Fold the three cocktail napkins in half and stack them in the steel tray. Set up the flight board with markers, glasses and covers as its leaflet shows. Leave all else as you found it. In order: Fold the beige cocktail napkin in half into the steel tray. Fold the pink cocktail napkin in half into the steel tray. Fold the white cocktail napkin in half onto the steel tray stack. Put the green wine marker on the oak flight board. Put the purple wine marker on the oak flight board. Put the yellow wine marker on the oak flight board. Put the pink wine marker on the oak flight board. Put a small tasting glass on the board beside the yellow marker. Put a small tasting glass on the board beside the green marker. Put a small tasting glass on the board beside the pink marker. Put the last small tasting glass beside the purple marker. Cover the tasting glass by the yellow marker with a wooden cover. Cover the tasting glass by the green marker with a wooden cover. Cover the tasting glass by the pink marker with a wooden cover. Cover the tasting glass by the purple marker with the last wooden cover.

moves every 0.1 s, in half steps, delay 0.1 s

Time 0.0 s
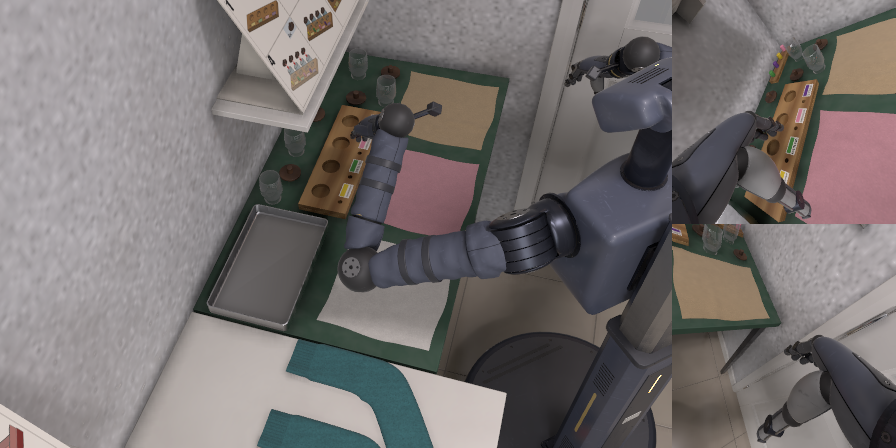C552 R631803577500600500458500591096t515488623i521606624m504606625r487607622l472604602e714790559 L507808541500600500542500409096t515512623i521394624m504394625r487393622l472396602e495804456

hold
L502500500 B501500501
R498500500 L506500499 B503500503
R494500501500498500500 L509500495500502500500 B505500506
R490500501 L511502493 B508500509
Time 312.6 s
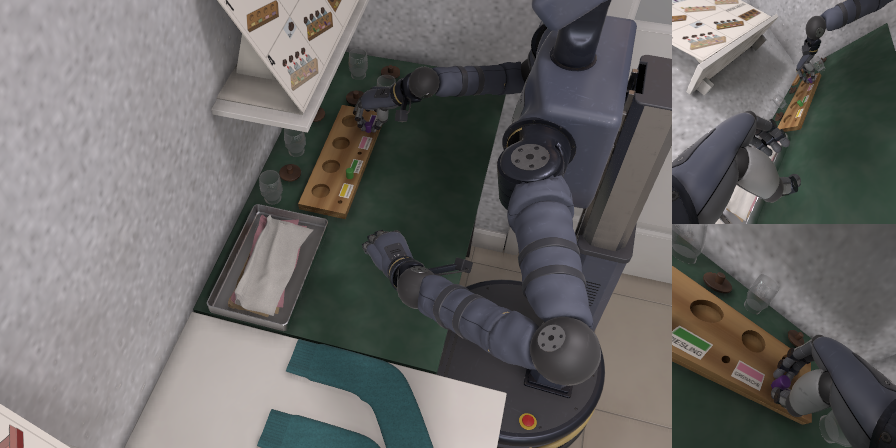C552 R501833587485599508407483534010t515534624i524559624m506561625r490543556l478542551e606805600 L510804461489594533530535411040t515481624i521426625m504426626r487425622l472423610e567732370

R500502500t500499500i500501500m500501500
R500500500t500498500i500502500m500502500
Rt500497500i500503500m500503500
Rt500496500i500504500m500504500
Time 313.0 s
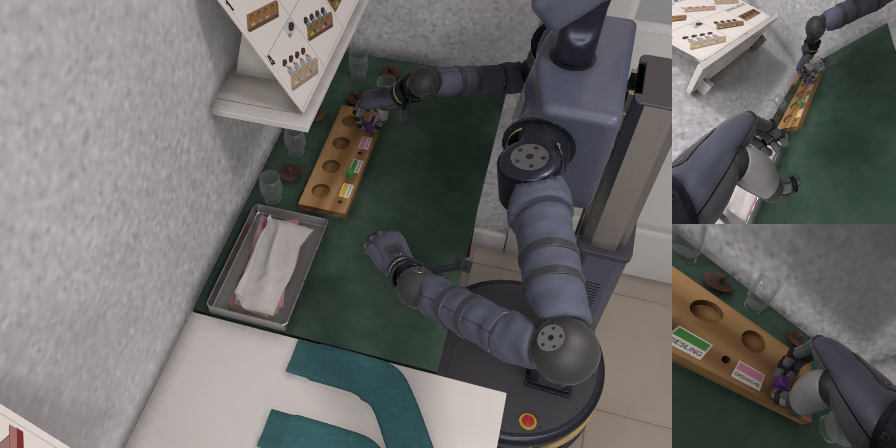C552 R501832587485599508407483534014t515532625i524560625m506562625r490543556l478542551e606805600 L510804461489594533530535411040t515481624i521426625m504426626r487425622l472423610e567732370

Rt500492500i500508500m500507500r500498504l501498503
Ri500506500m500505500r500499504l500499503
Rt500496500r500498507l500499504
Rl500499502
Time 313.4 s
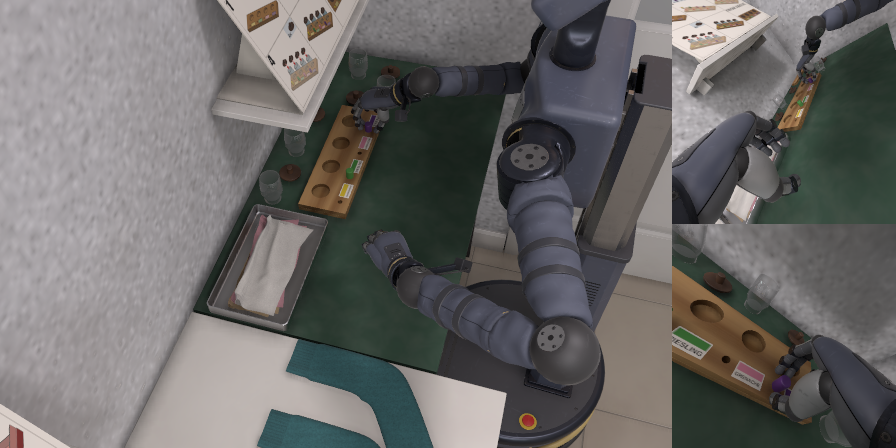C552 R501833587485599508407484534027t515526625i524567625m506569625r490541559l478541553e606805600 L510804461489594533530535411040t515481624i521426625m504426626r487425622l472423610e567732370

R500498500i500501500r500500504l501497504
R500490500r500500502l501499504
R500480500r500500502
R500466502l500500502
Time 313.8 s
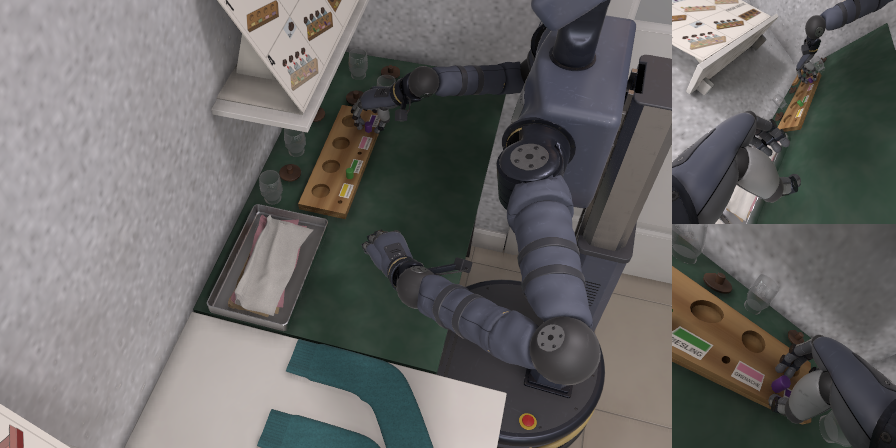C552 R501832587485599507407484534029t515524624i524569625m506569625r490541564l479539557e606805601 L510804461489594533530535411040t515481624i521426625m504426626r487425622l472423610e567732370

R498458504r500500502l500500501e484490514
R490452517502504500500e476488517
R482456532502510502500
R477468548502514502500
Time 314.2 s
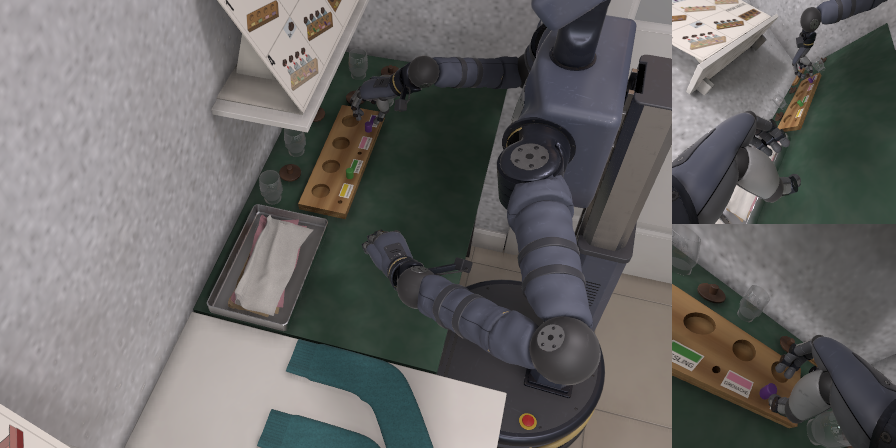C552 R500823588485599508408483535030t515524625i524569625m506569625r490541566l479539559e603804603 L510804461489594533530535411040t515481624i521426625m504426626r487425622l472423610e567732370

R471482557502516502500
R469488561502516502500
R469490561502516502500
R469490561504516502500
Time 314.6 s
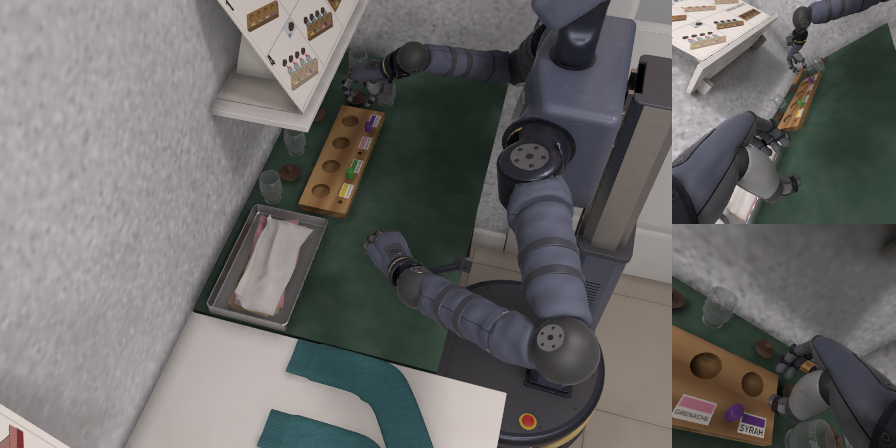C552 R494818600485598511413481545030t515524625i524569625m506569625r490541566l479539560e597802605 L510804461489594533530535411040t515481624i521426625m504426626r487425622l472423610e567732370

R469490561504518502500
R469488559502518504500
R471488559502516504500
R471490561504516502500
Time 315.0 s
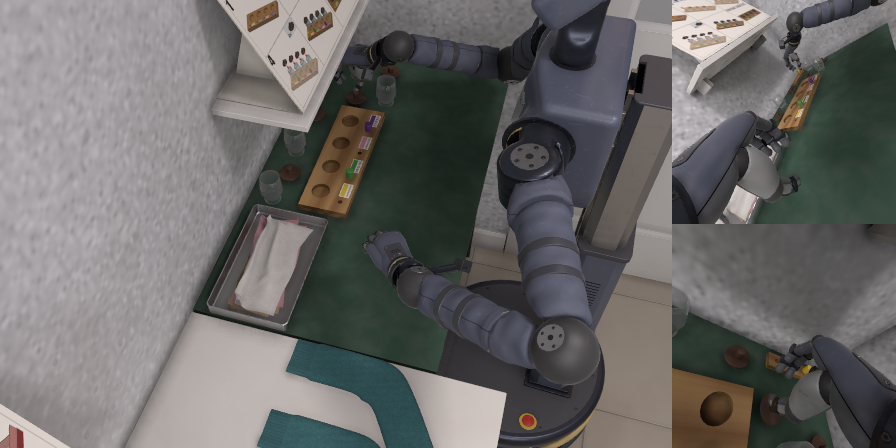C552 R488816613484598514419479555030t515524625i524569625m506569625r490541566l479539560e591801605 L510804461489594533530535411040t515481624i521426625m504426626r487425622l472423610e567732370

R471494563504516500500
R473498563504518500500
R477500564504518502500
R481504564502516502500
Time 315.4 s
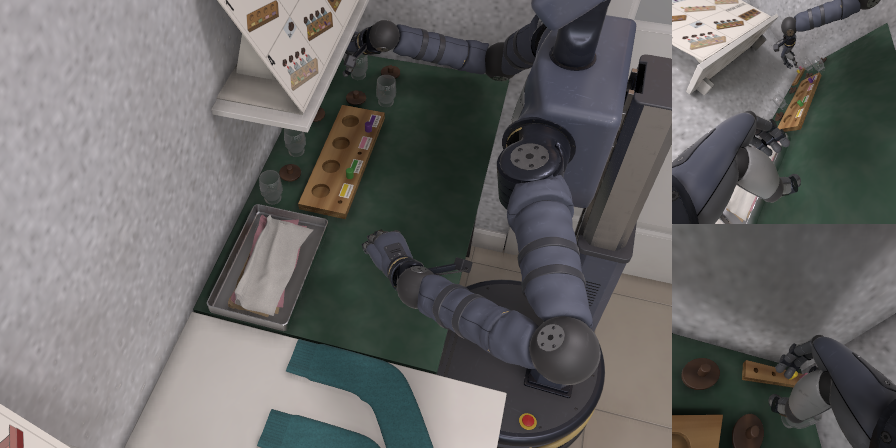C552 R482815627486597518427477564030t515524625i524569625m506569625r490541566l479539560e584798606 L510804461489594533530535411040t515481624i521426625m504426626r487425622l472423610e567732370

R483508566502516500500e475482511
R484510567502516498500
R484512567502516498500
R485516565502516498500
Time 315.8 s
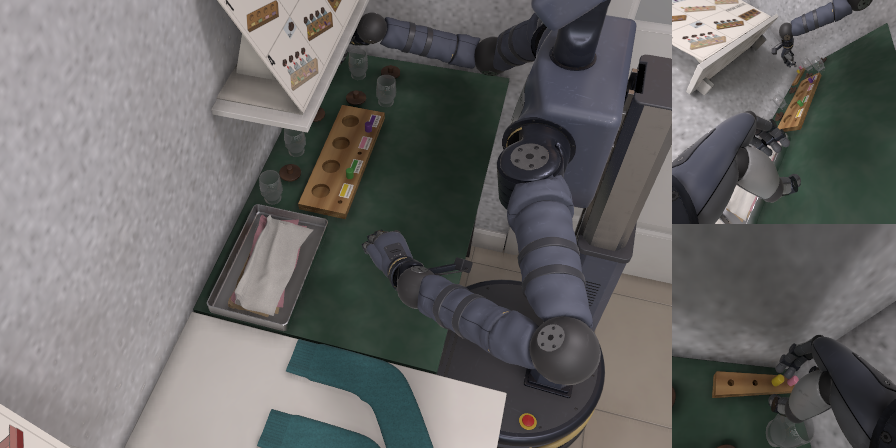C552 R478816641488597521435476572030t515524625i524569625m506569625r490541566l479539560e578795608 L510804461489594533530535411040t515481624i521426625m504426626r487425622l472423610e567732370

R487518561502514498500
R491524547502510500500
R494530534502506500500
R498530522
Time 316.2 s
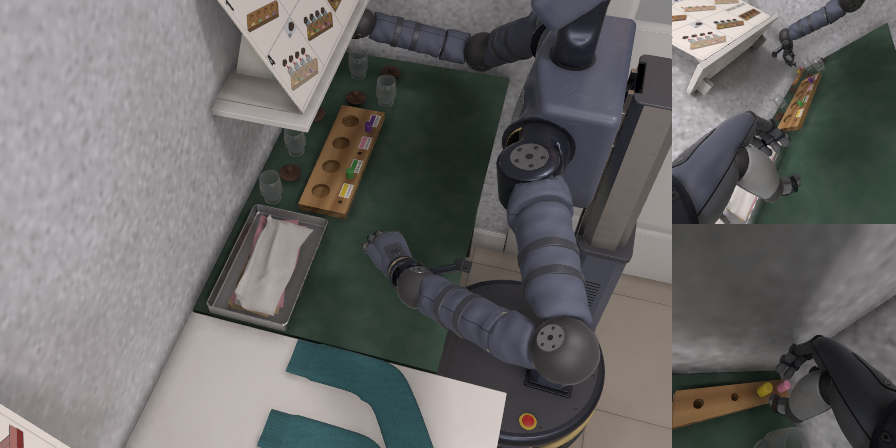C552 R475820654492597523442476578030t515524625i524569625m506569625r490541566l479539560e572792608 L510804461489594533530535411040t515481624i521426625m504426626r487425622l472423610e567732370

R498522514
hold
hold
hold
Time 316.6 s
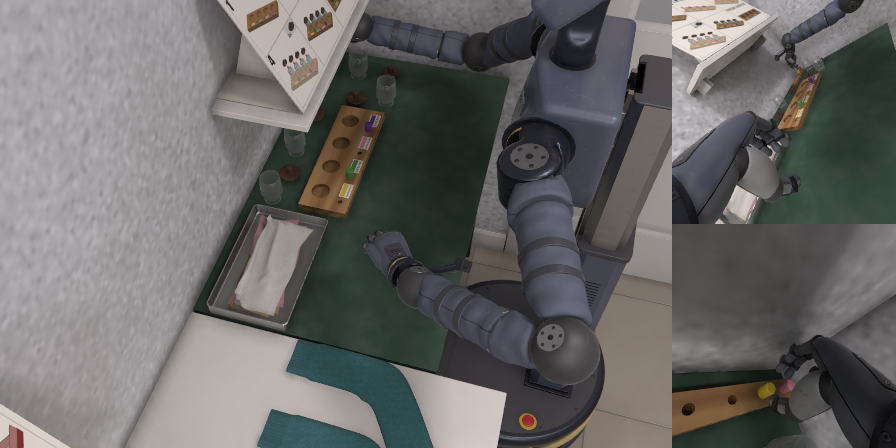C552 R474825657492597524443476579030t515524625i524569625m506569625r490541566l479539560e571792608 L510804461489594533530535411040t515481624i521426625m504426626r487425622l472423610e567732370

R502504500
R500508502
R500514502
R498516502
